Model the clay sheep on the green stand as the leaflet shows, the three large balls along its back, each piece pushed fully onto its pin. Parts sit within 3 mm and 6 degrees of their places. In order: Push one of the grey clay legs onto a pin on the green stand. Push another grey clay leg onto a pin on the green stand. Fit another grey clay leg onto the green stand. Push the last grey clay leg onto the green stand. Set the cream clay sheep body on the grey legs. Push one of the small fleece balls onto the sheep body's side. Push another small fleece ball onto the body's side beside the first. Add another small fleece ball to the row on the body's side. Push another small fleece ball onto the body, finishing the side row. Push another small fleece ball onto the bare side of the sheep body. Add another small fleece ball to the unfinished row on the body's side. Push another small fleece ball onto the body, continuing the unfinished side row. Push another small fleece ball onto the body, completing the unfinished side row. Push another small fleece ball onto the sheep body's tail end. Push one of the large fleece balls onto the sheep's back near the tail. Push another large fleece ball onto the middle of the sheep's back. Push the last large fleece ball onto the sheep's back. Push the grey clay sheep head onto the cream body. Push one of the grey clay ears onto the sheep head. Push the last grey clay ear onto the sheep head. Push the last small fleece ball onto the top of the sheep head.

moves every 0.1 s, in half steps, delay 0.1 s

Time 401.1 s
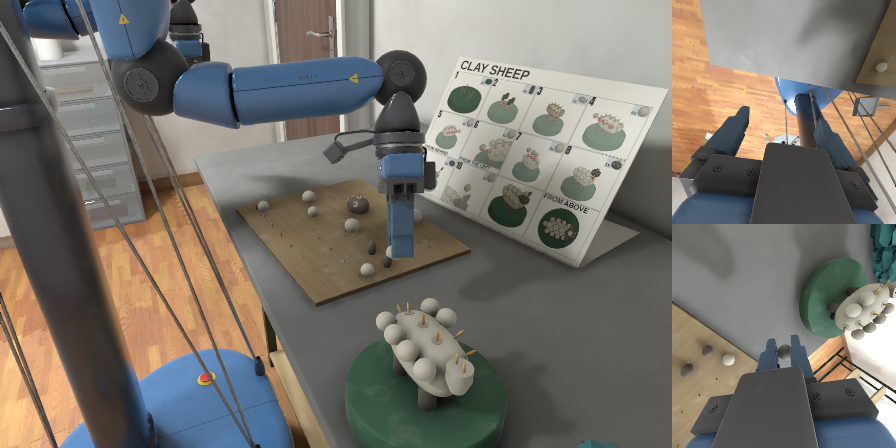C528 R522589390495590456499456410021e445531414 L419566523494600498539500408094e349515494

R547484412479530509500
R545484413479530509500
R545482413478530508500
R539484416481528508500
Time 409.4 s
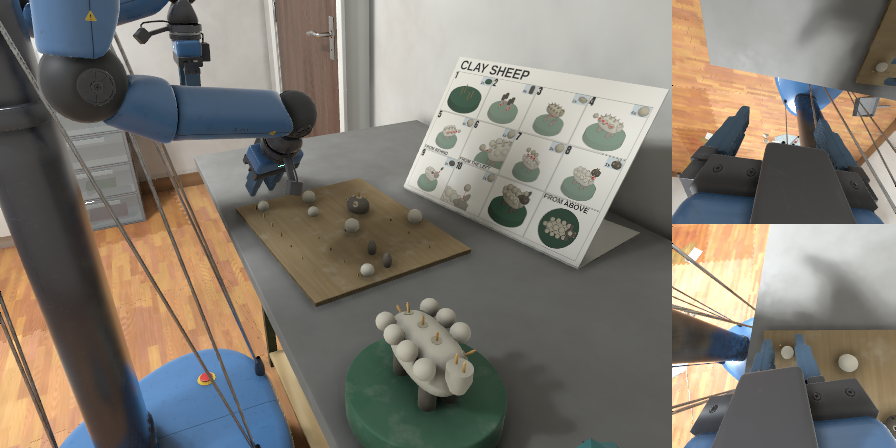C528 R458601481460576550578500563032e425529402 L419566523493600498539500408094e349515494

hold
R500512500
R502526499
R502528499
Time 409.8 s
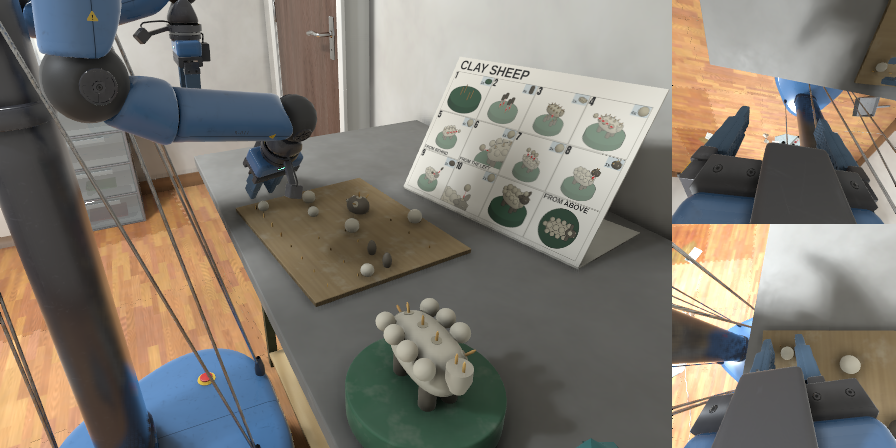C528 R458603481460576550578500563032e426530403 L419566523493600498539500408094e349515494

R502524499
R500520500
R500514500
hold
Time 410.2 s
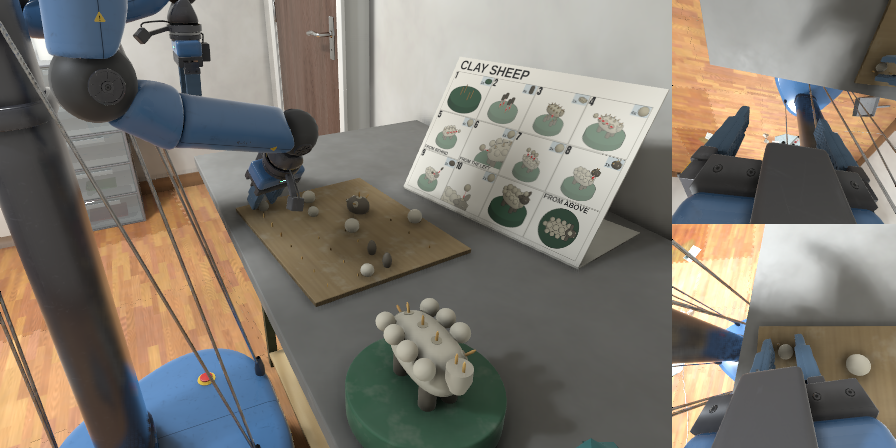C528 R458608481460576550578500562032e427530404 L419566523493600498539500408094e349515494

hold
R500500500
hold
R500500500500500500469
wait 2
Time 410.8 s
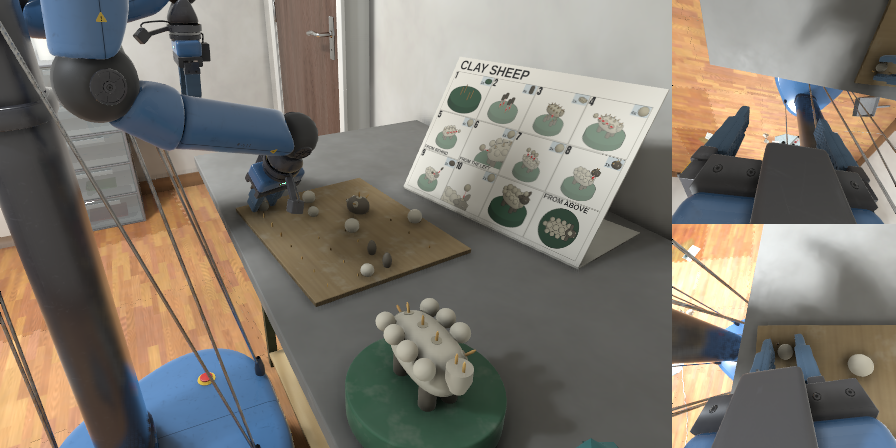C528 R458609481460576550578500562032e427530404 L419566523493600498539500408094e349515494

hold
hold
hold
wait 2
R502480499500502500500
